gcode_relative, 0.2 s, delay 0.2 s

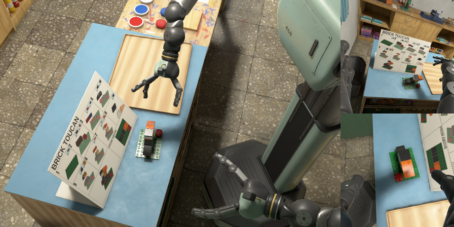R 493 -177 1004, 39 54 -75, 81 -58 0, 100, tips 0 -60 145, 23 103 129, 0 58 147, -23 103 129. L 510 287 1266, 70 -67 -25, -61 -74 26, 126, tips 0 76 145, 23 -74 147, 0 -74 147, -23 -74 147. Base. Camera 733 586 2166, -18 -50 -85, -95 32 2

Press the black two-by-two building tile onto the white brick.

M2
